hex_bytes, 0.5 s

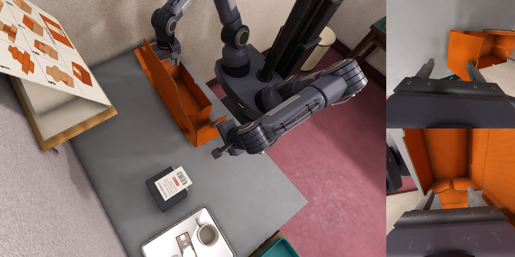R -74 756 669, 0 100 0, -87 0 -49, 84. L 135 733 323, -24 89 39, -46 -46 76, 81. Base. Camera 1685, 5 90 44, 100 -5 0

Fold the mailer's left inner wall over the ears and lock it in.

8008008008008008003CB804C869CB7D88027FE168800800800
